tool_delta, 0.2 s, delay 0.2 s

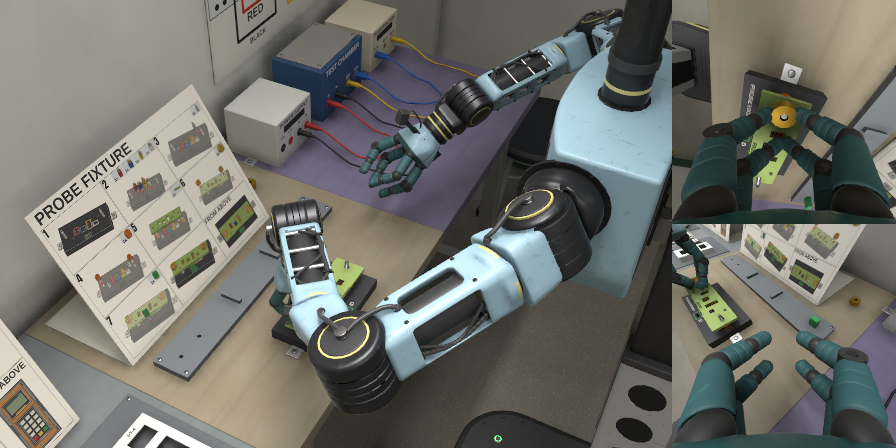R 73 967 1198, -77 57 -29, -36 0 93, 25, tips 19 -20 131, 19 20 131, -19 21 131, -19 -21 131. L -52 1020 922, 3 99 14, -98 0 21, 18, tips 19 17 130, 19 -17 130, -19 -6 130, -19 4 130. Base. Camera 1080, 0 67 74, 100 0 0

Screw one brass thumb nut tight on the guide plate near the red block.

R500500500500500500499m500500500r500500500 L503490499509500562485t500474486i500540474m500536471r500463469 B500500500
